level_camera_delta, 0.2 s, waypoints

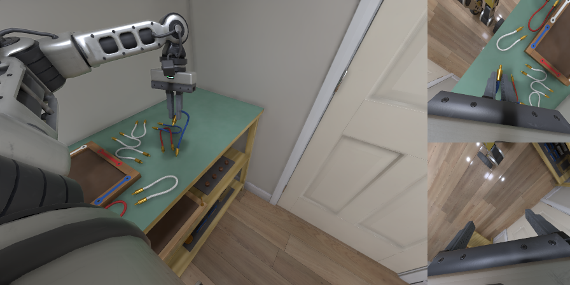R 387 246 -40, 0 100 0, -34 0 94, 110. L -115 253 413, -9 97 -23, -98 -5 17, 11. Base. Head 35 41. Camera 1300, 0 66 75, 100 0 0

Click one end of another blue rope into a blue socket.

R500500500 L494478500511488502489
